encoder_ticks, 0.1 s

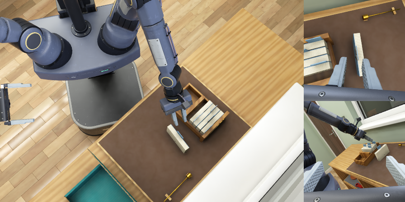R joints 47 16 11 117 52 90 63, 350 -205 354, 15 99 -7, 90 -16 -40, 110. L joints -27 28 -48 119 46 6 130, 492 308 191, 52 9 -85, 17 -98 0, 26. Torso joints 539. Base. Camera 793 122 1369, -32 8 -94, 24 97 0
2583,2230,2174,3375,2644,3076,2760,110,1738,2367,1507,3402,2576,2112,3523,26,539,0,0,2048

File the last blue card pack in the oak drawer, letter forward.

2584,2229,2174,3376,2644,3076,2759,110,1739,2463,1552,3397,2665,2017,3613,26,539,0,0,2048
